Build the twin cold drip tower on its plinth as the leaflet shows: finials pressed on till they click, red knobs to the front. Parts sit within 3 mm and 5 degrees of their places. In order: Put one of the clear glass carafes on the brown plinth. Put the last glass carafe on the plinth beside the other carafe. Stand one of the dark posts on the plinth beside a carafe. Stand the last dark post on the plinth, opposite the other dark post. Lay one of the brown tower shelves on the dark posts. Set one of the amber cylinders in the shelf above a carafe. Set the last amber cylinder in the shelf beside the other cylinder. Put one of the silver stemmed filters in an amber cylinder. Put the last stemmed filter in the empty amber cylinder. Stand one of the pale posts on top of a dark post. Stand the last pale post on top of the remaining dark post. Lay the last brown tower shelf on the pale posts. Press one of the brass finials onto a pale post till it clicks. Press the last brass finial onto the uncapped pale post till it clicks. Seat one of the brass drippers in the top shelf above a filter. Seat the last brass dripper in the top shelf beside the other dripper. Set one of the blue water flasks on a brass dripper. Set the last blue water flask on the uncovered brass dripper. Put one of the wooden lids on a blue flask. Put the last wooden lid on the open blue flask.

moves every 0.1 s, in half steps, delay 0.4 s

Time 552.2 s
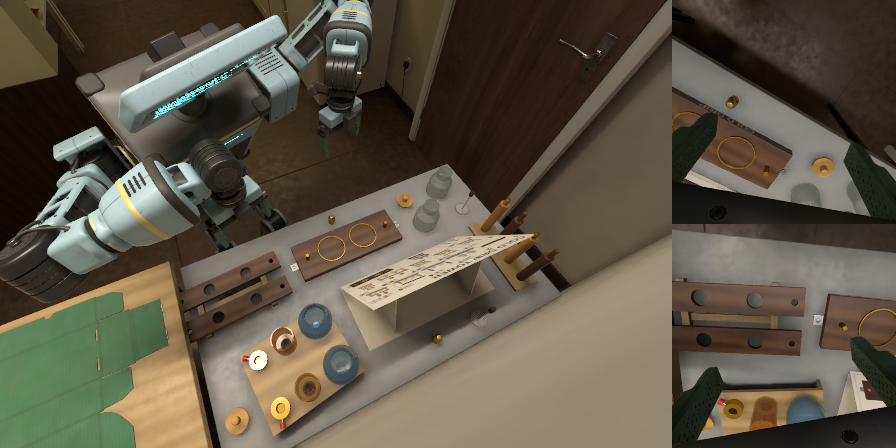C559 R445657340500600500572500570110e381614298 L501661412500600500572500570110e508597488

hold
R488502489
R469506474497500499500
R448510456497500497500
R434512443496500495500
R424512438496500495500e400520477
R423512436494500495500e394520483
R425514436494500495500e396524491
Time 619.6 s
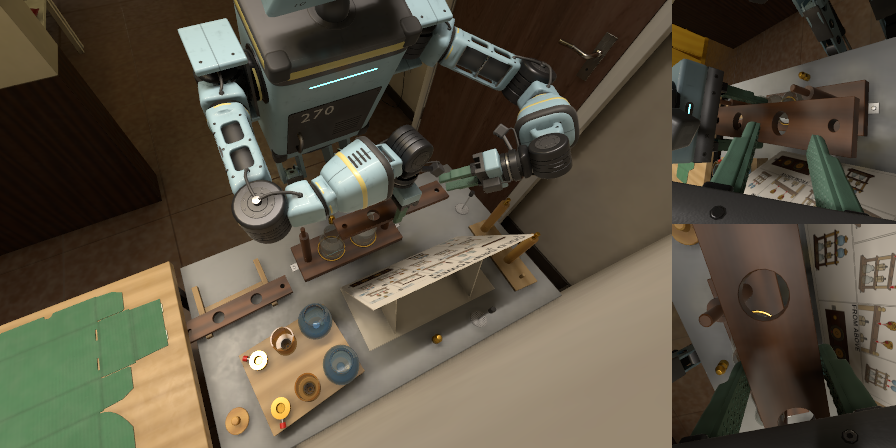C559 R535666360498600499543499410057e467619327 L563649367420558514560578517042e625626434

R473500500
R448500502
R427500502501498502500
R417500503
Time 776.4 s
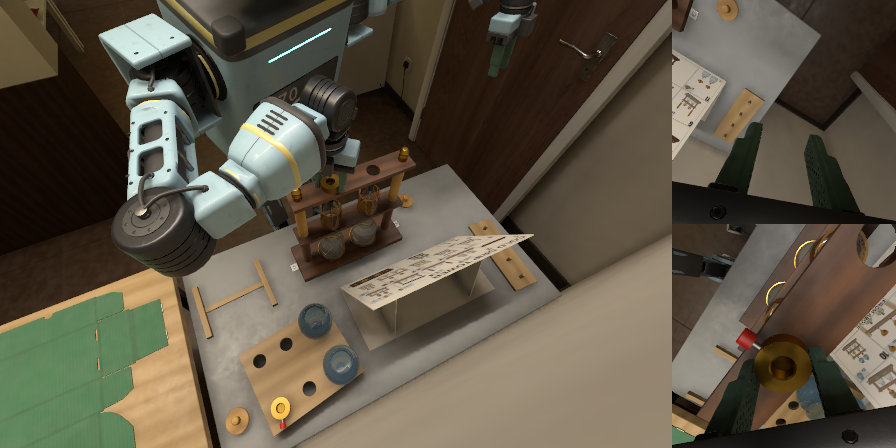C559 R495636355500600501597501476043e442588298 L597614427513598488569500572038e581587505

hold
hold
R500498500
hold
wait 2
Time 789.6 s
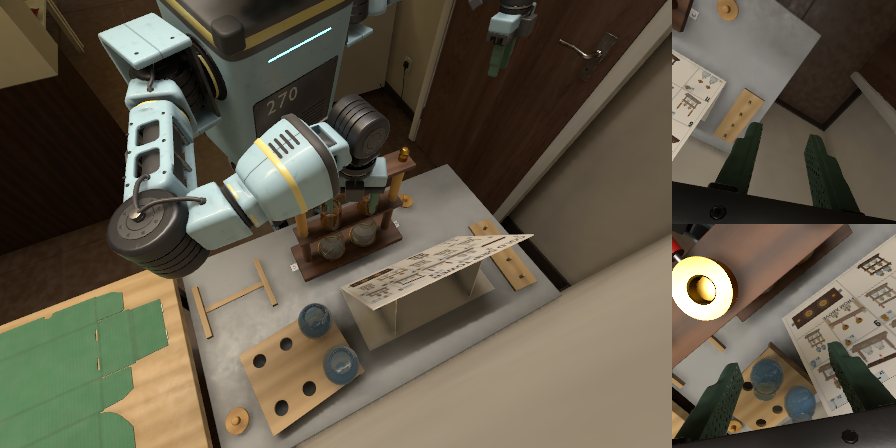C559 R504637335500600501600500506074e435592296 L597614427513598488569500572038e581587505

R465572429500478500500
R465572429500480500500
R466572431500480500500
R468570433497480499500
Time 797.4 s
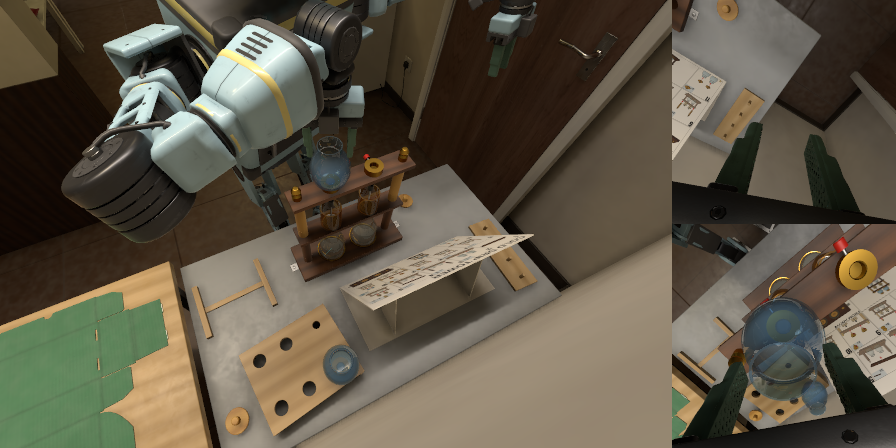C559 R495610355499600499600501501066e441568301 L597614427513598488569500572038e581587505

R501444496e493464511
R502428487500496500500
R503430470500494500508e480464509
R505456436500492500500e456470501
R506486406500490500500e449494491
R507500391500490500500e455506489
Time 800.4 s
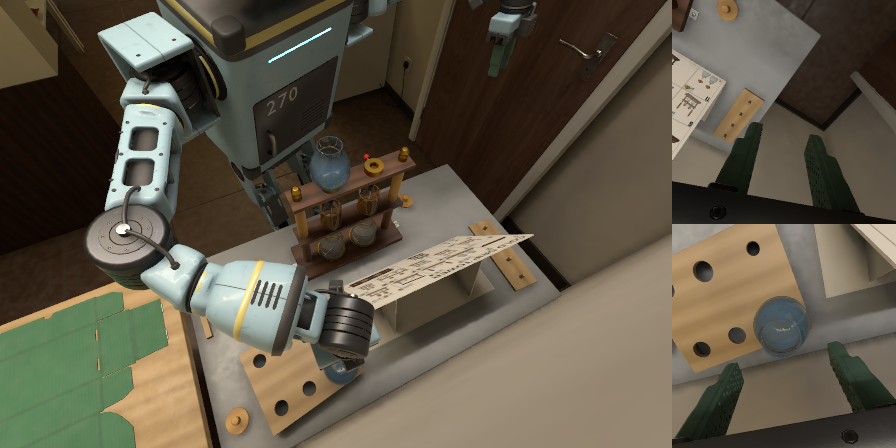C559 R502670272499600500591501542074e432598296 L597614427513598488569500572038e581587505

R500500500
R500504500
R499526503
R497548505501502502500
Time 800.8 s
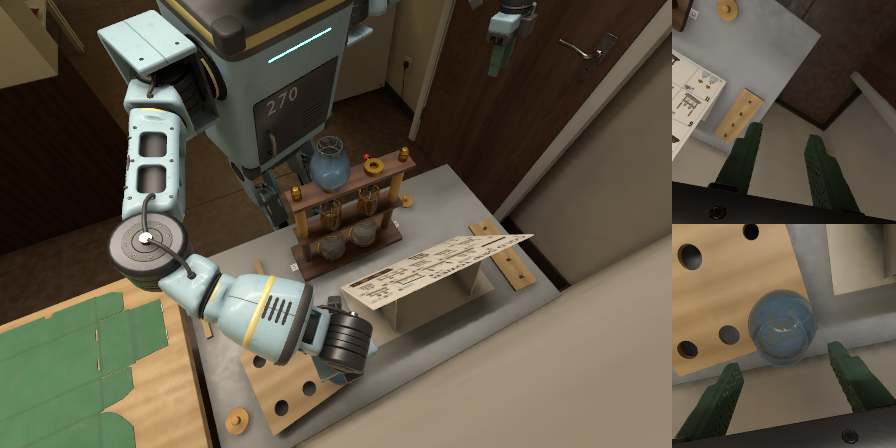C559 R503676270500600500590500544074e433600296 L597614427513598488569500572038e581587505

R497552505
R498542501
R500524500
R500508500
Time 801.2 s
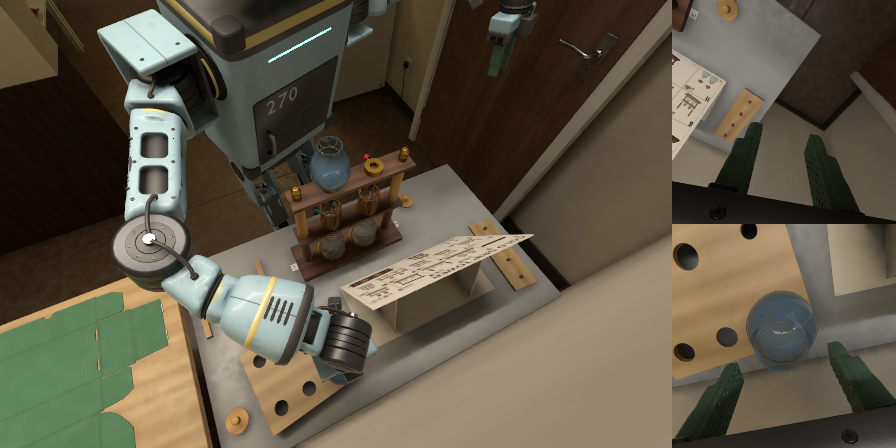C559 R502681270500600500590500543074e433603297 L597614427513598488569500572038e581587505

hold
R500500500500500500460
R500500500500500500460
R500500500500500500460
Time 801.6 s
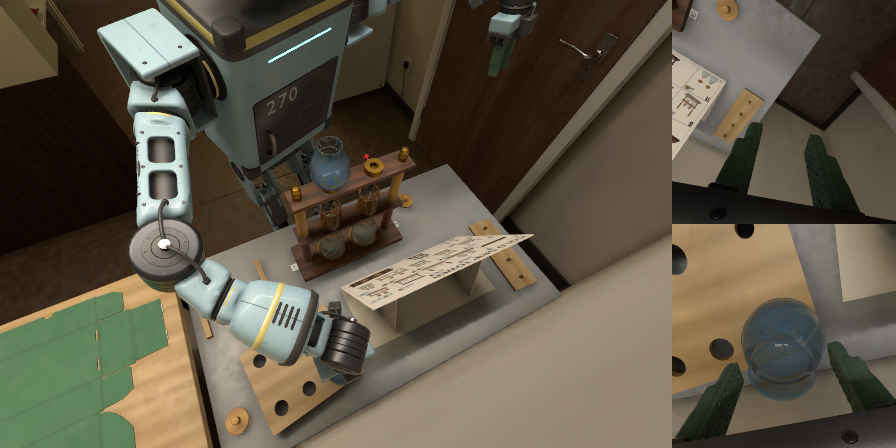C559 R502687271500600500590500543074e435606298 L597614427513598488569500572038e581587505

R500500500500500500460
R500500500500500500490
R500500500500500500490
R500500500500500500490
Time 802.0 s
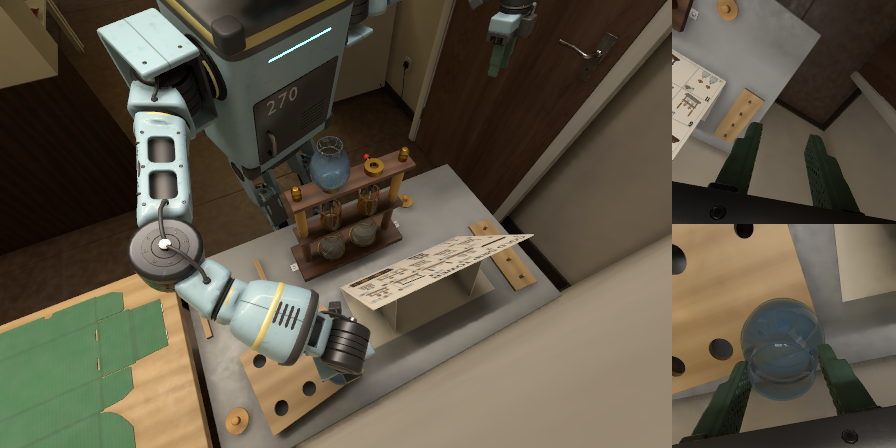C559 R502687271500600500590500543049e435606298 L597614427513598488569500572038e581587505

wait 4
R500474500
R497448503
R490428516499498498500
R479422532500496500500
R474410544500494500500e448448489
R477406552500492500500
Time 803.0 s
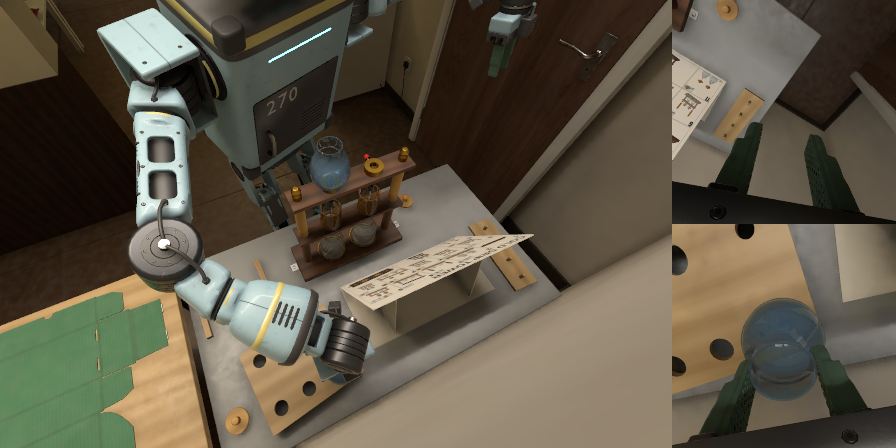C559 R502684271500600500590500543049e433603297 L597614427513598488569500572038e581587505

R481404559503492501500
R488404562503492501500
R497406564503490501500
R507408567500488500500
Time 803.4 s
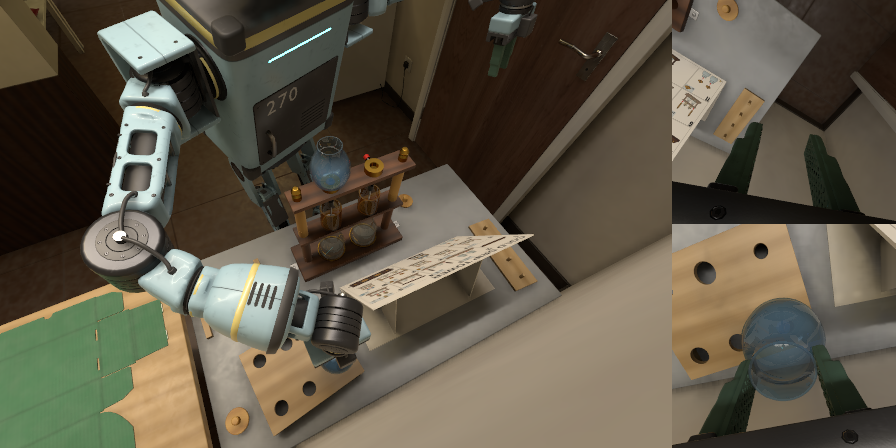C559 R498666278500600499589500546049e422593295 L597614427513598488569500572038e581587505

R520414569500488500500
R531416572500486500500e533458504
R542422573503486501500e547456508
R547426575503486501500
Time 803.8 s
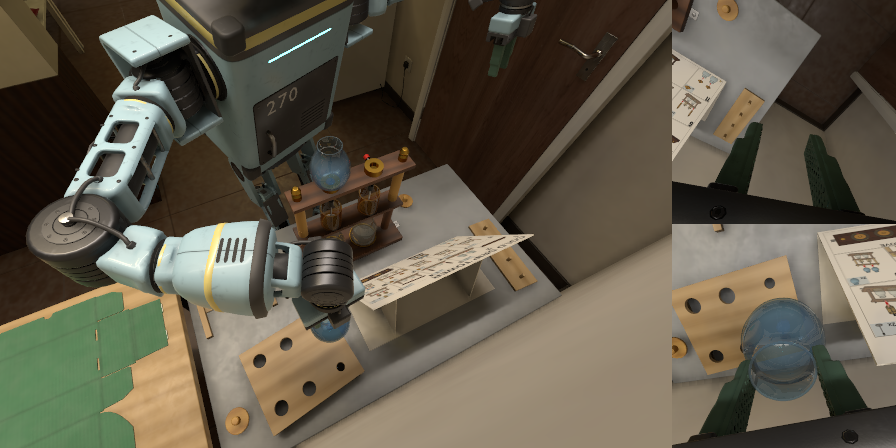C559 R496646291500600500585500552049e418585295 L597614427513598488569500572038e581587505

R550432577500486500500
R551438580500486500500
R549436583502488499500
R548438584502490499500e565458527
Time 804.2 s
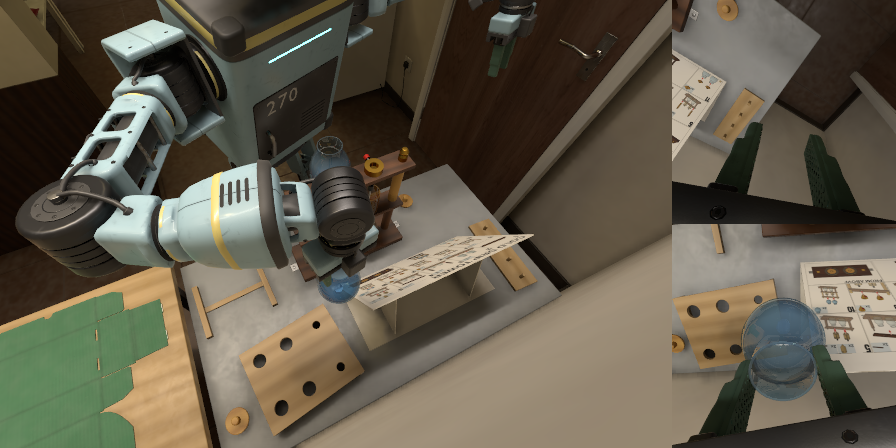C559 R503628306500600500580500560049e427577296 L597614427513598488569500572038e581587505

R544444587500492500500
R541446590
R539450595499496498500
R535454598501496497500
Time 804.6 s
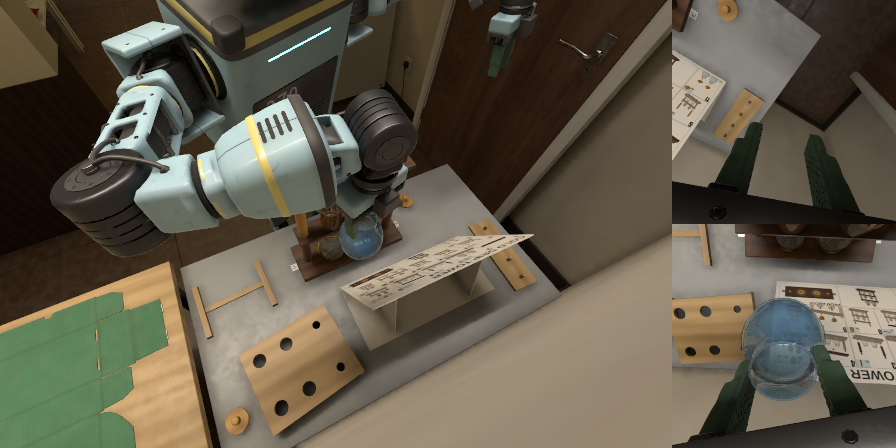C559 R513615324500600500574500567049e442569301 L597614427513598488569500572038e581587505

R531464604502496499500e559466546
R529474604500494500500e558468551
R526486607500490500500e559478553
R521496607502488499500e557486553
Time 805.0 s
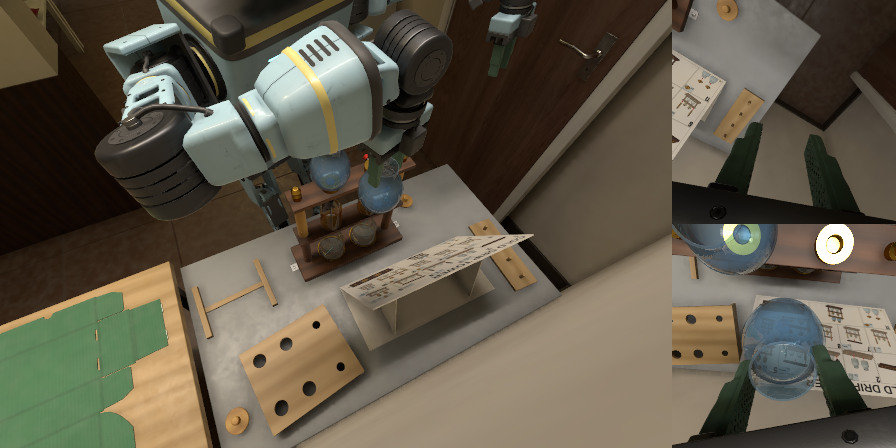C559 R522604344500600500571500570049e456561309 L597614427513598488569500572038e581587505

R513510588500490500500
R509514567500492500500
R503508537
R501502510502498499500
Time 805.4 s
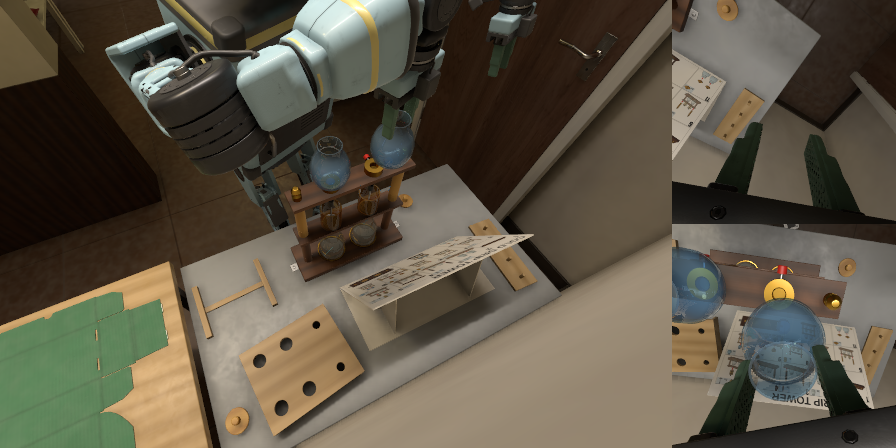C559 R527599367500600500567500574049e468556321 L597614427513598488569500572038e581587505

hold
R499500498
R497500497
R486504483
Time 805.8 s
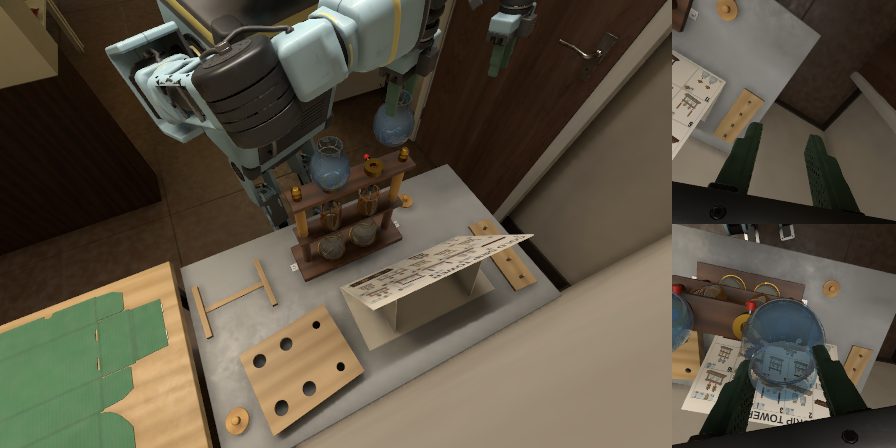C559 R529601379500600500563500577049e473556325 L597614427513598488569500572038e581587505

R475510466
R466514454
R464516453498500501500
R472518465
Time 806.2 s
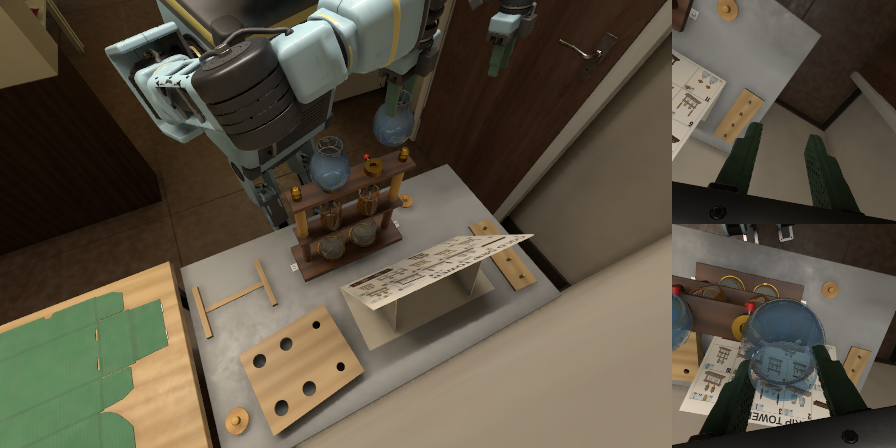C559 R528601378500600500563500578049e472556324 L597614427513598488569500572038e581587505

R483520480
R493522492e491504490
R499520498
R500518500
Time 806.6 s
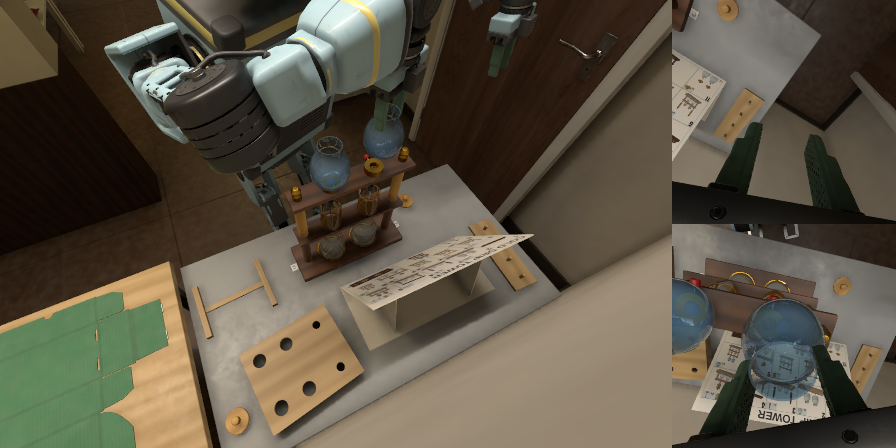C559 R522604369500600500563500578049e464559316 L597614427513598488569500572038e581587505

R500516500
R500512500
R500504500
hold
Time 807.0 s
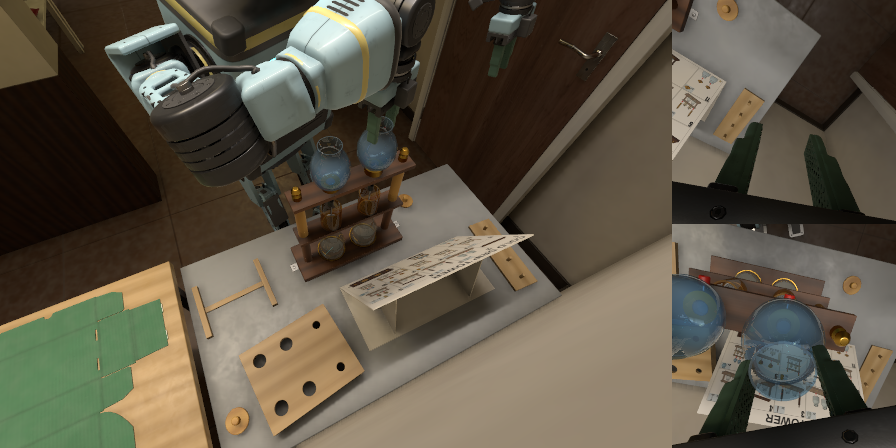C559 R520609367500600500563500578049e464561314 L597614427513598488569500572038e581587505

hold
R499502498500500500517
R499500498
hold
hold
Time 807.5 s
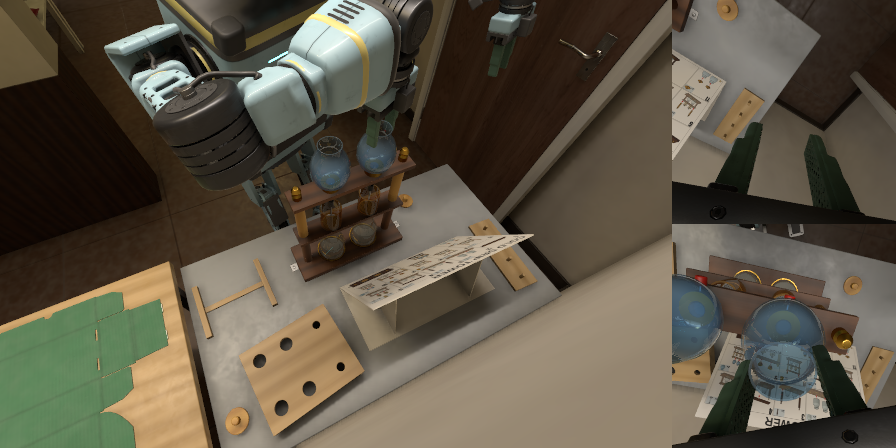C559 R520611367500600500563500578049e464561314 L597614427513598488569500572038e581587505

R501498502
hold
hold
hold
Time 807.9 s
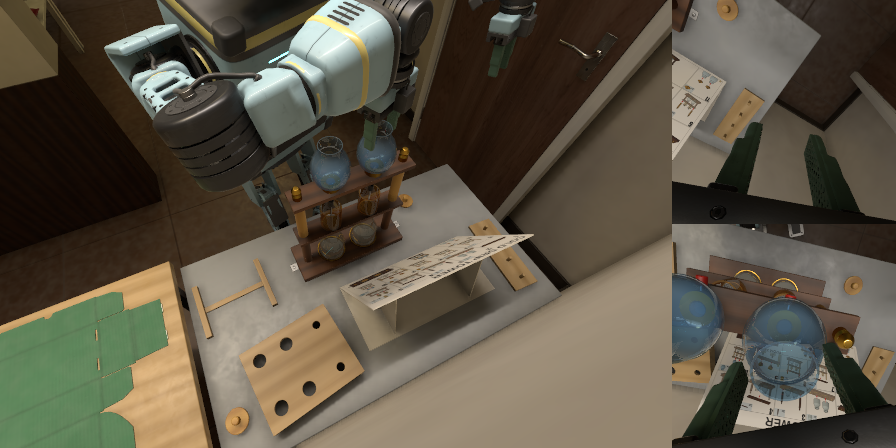C559 R520611367500600500563500578066e463561314 L597614427513598488569500572038e581587505

R500472500
R500440500499502498500
R500416500499508498500
R497408499500516500478
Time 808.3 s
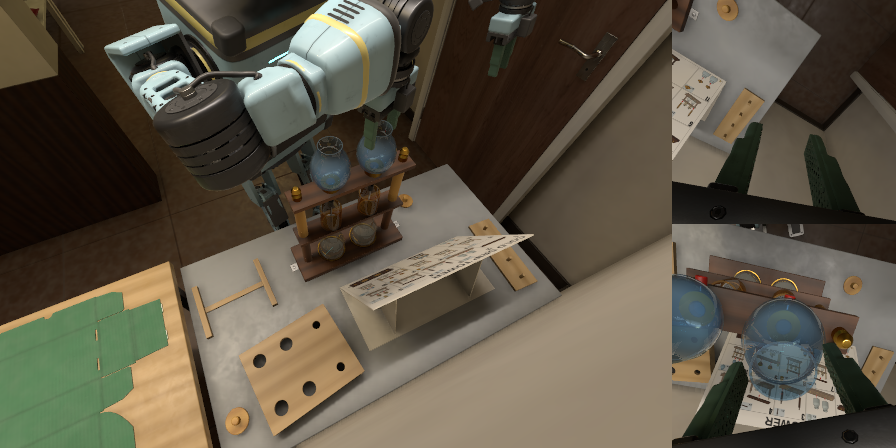C559 R520610367500600500563500578066e464561314 L597614427513598488569500572038e581587505

R492416488501524502500e481456514
R483438472501530502500e467462502
R470490451500532500500
R458542436500530500500
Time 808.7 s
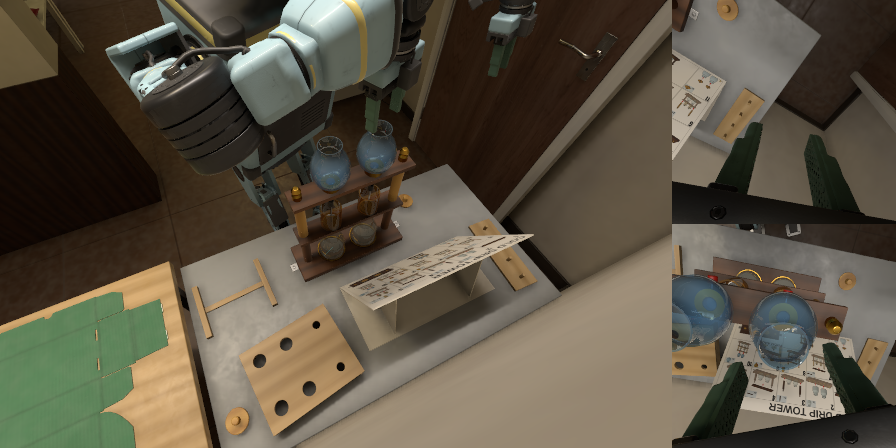C559 R520594367501600500568500574063e462554317 L597614427513598488569500572038e581587505

R454566427500528500500
R454570429500526500500
R454572429500526500500
R454572429500526500500e429540462
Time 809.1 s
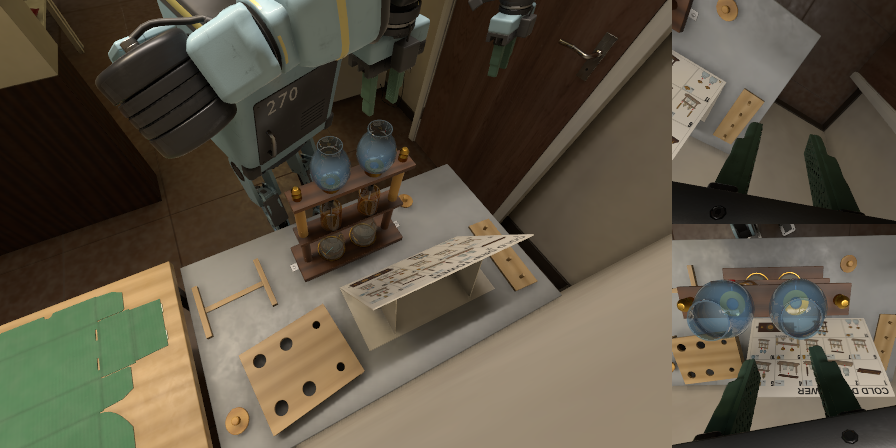C559 R514591358500600500582500557044e453552313 L597614427513598488569500572038e581587505

R454574429498526501500
R454572429498526501500
R454574429501528502500
R454572429500526500500
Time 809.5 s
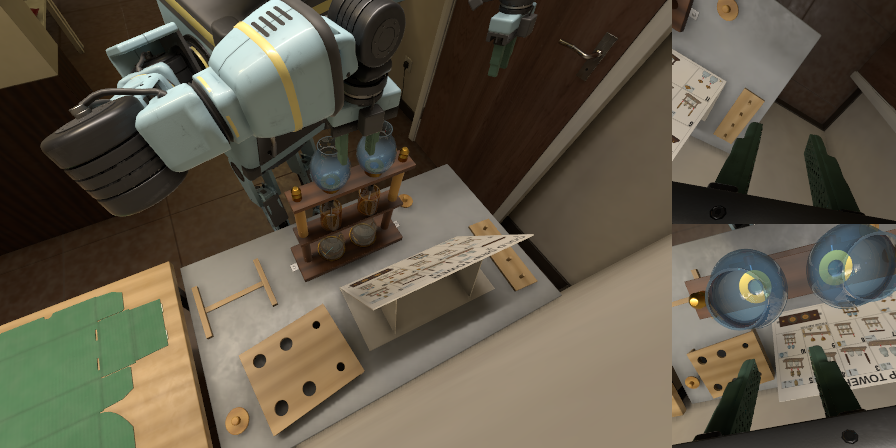C559 R504606342500600500592500539044e438561302 L597614427513598488569500572038e581587505

R454572429500526500500e429540487
R452572429500526500500e431536493
R454570429498526501500
R454572429498526501500
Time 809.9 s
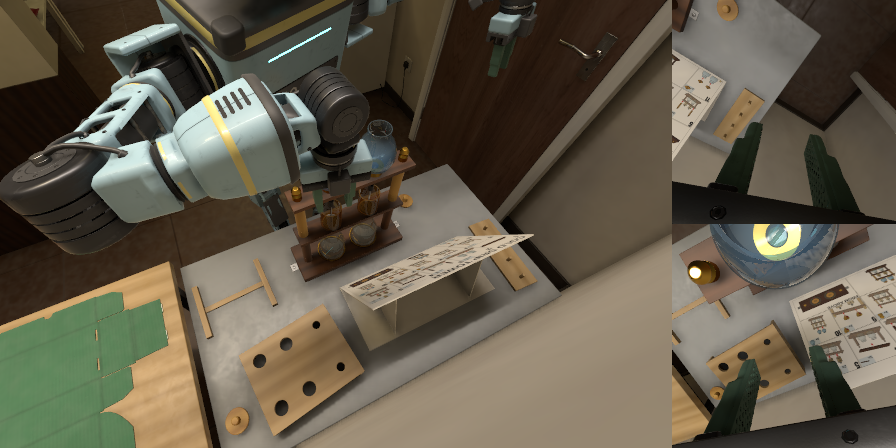C559 R495622326500600500598500520044e423571297 L597614427513598488569500572038e581587505

R454570429500526500500
R454572427500526500500
R454572427500526500500
R455570430498526501500
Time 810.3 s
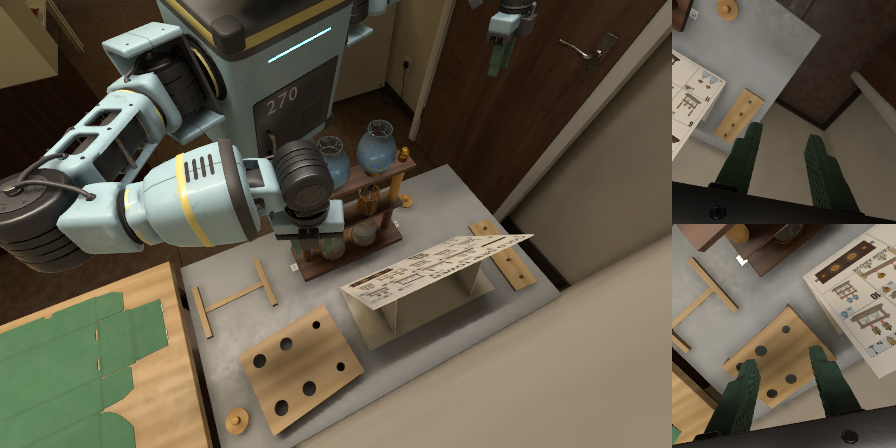C559 R485637311500600500600500501044e409580296 L597614427513598488569500572038e581587505

R453572431498526501500
R452572429500528500500e469518508
R454572427500528500500
R456570428497526499500
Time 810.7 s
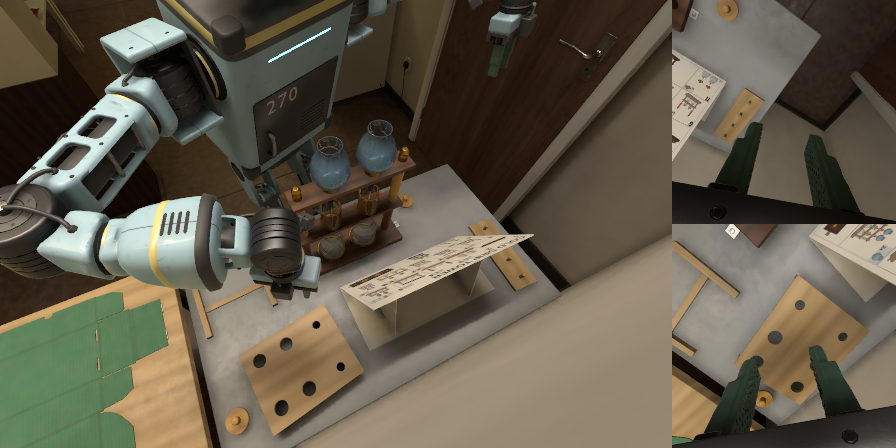C559 R475653295500600500598500481044e398587297 L597614427513598488569500572038e581587505

R454572429498526501500
R452572429500526500500
R454570429500526500500
R454570429497526499500
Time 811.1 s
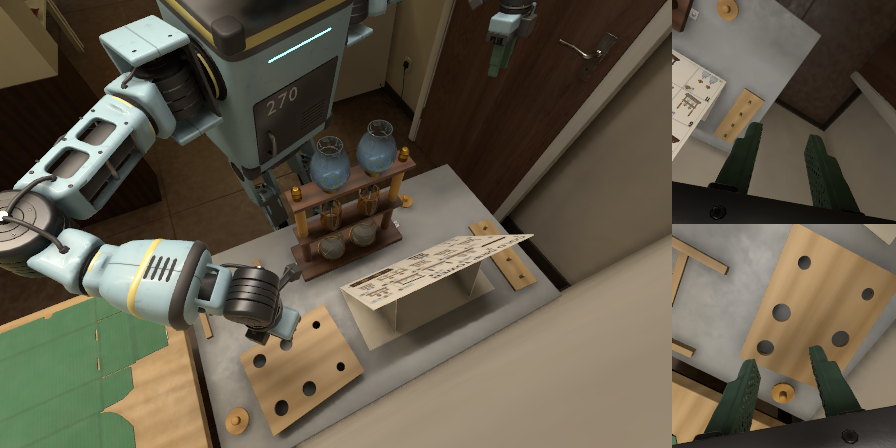C559 R465669280500600500592500462044e393592299 L597614427513598488569500572038e581587505

R454572429497526499500
R454572429500526500500
R456570428500526500500
R457568430498526501500
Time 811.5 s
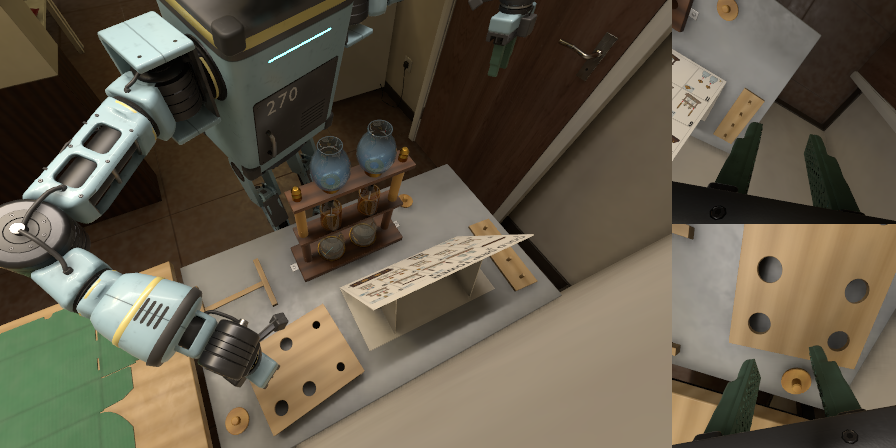C559 R455684264500600500583500445044e393597299 L597614427513598488569500572038e581587505

R463558443498522501500
R473544456499516498500
R488524476499508498500
hold
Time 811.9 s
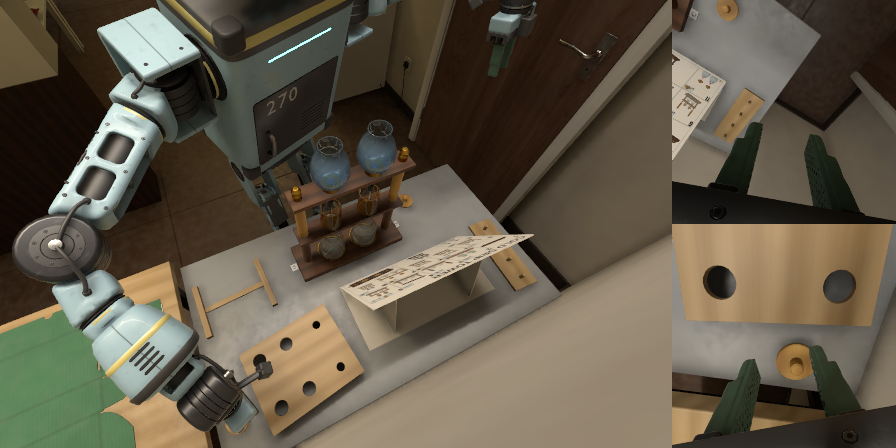C559 R445699249499600500571500429044e400605298 L597614427513598488569500572038e581587505

R500498500498500501500
R500498500
R499502498
R494514495
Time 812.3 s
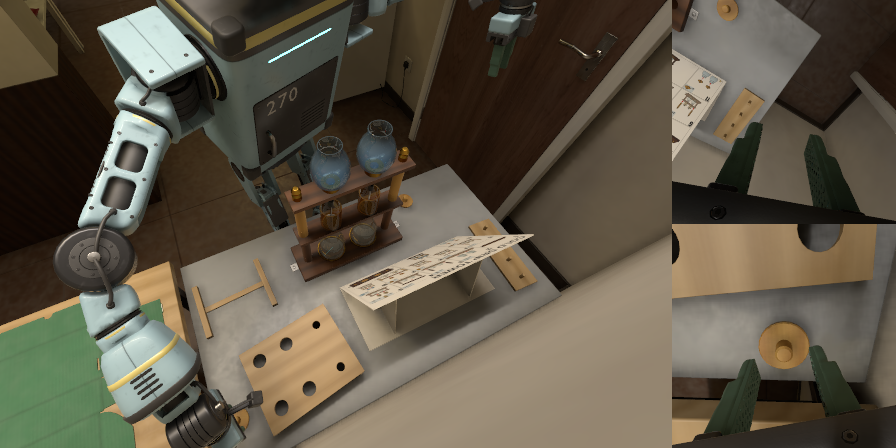C559 R442706243500600500565500424044e405610298 L597614427513598488569500572038e581587505

R490528495
R490538495
R492540496
R496534499
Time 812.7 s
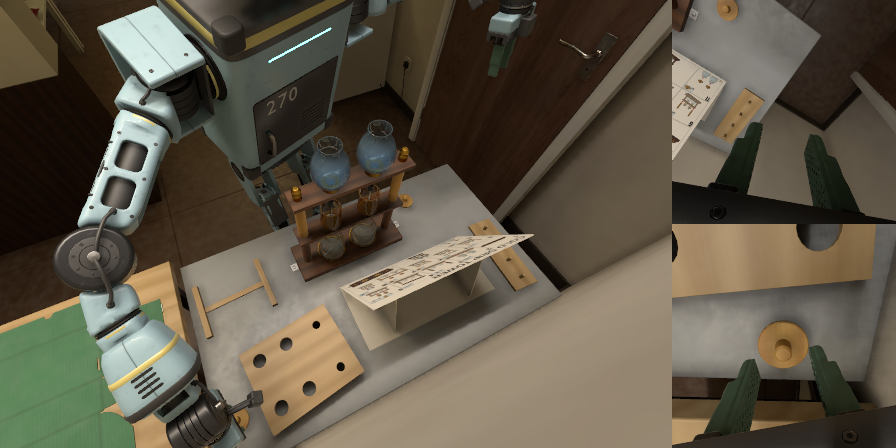C559 R441707242500600500565500424044e406611298 L597614427513598488569500572038e581587505

R498526501
R500514500
hold
hold
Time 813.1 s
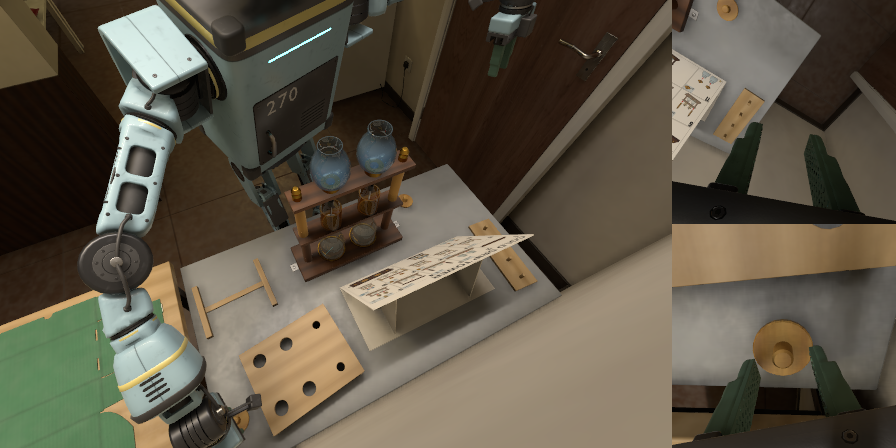C559 R439715242500600500565500424044e410617299 L597614427513598488569500572038e581587505

R500500500500500500460
R500500500500500500460
R500500500500500500460
hold
R500500500500500500460
R500500500500500500472
hold
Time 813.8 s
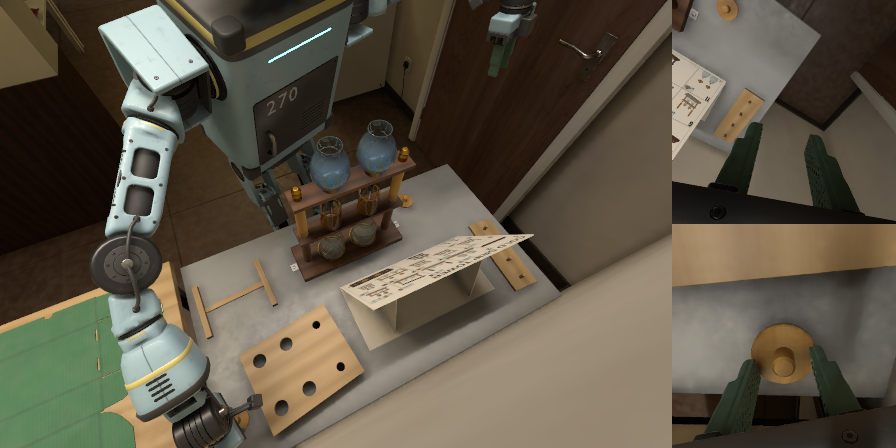C559 R440716242500600500565500424044e411618300 L597614427513598488569500572038e581587505

hold
hold
hold
R505476503500498500500e489474493
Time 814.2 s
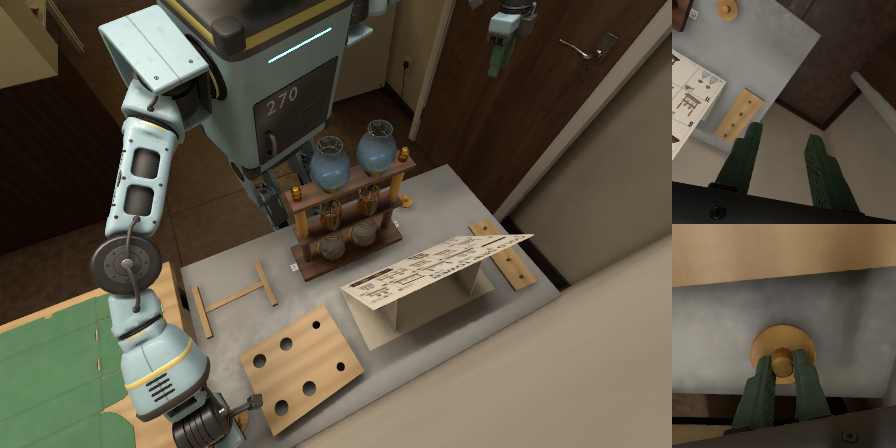C559 R439716242500600499565500424017e411618300 L597614427513598488569500572038e581587505

R509448508500496500500
R518422517500490500500
R528412529502484499500
R535404531500480500500
R536402535501480502500
R536400535503480501500
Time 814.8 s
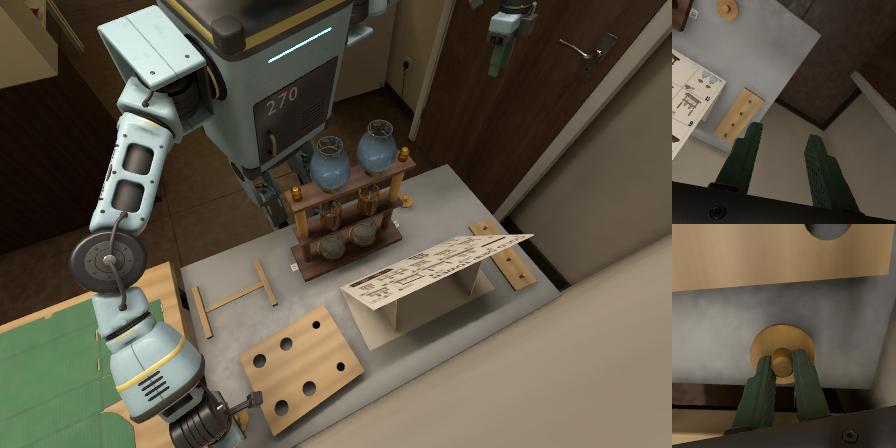C559 R442707244500600499568499427017e405609298 L597614427513598488569500572038e581587505

R538398534502480499500
R536400535502480499500
R536402535500480500500e488464502
R538400534500480500500e496464499
